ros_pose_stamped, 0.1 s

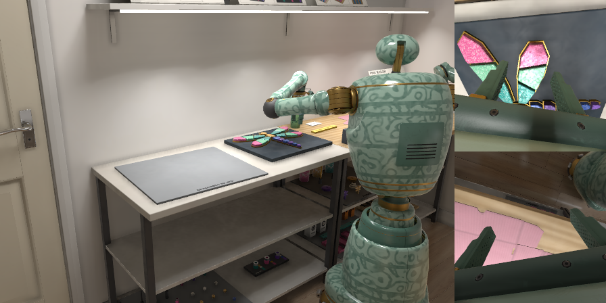R 399 -401 152, 0 0 -100, -87 49 0, 110. L 521 285 103, 0 0 -100, -98 -22 0, 63. Base. Camera -1482 906 638, 94 -12 -32, -13 -99 0
right_pose: {position: {x: 0.3991, y: -0.4010, z: 0.1522}, orientation: {x: -0.505, y: 0.863, z: -0.001, w: 0.002}}
right_gripper: {position: 0.1100}
left_pose: {position: {x: 0.5207, y: 0.2849, z: 0.1025}, orientation: {x: -0.782, y: 0.624, z: 0.001, w: 0.002}}
left_gripper: {position: 0.0632}
base: {forward: 0.0000, left: 0.0000, turn_left: 0.000}

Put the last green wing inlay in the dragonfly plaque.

right_pose: {position: {x: 0.3991, y: -0.4011, z: 0.1522}, orientation: {x: -0.505, y: 0.863, z: 0.000, w: 0.002}}
left_pose: {position: {x: 0.5341, y: 0.2590, z: 0.1250}, orientation: {x: -0.782, y: 0.624, z: 0.001, w: 0.002}}
